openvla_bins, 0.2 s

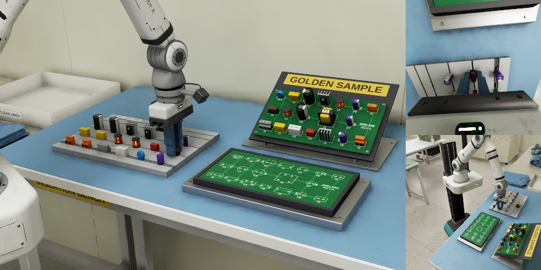R -67 31 1279, 5 92 39, -51 35 -79, 17. Base. Camera 553, -5 -92 -39

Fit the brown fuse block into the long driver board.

128 128 128 128 128 128 1 128 128 128
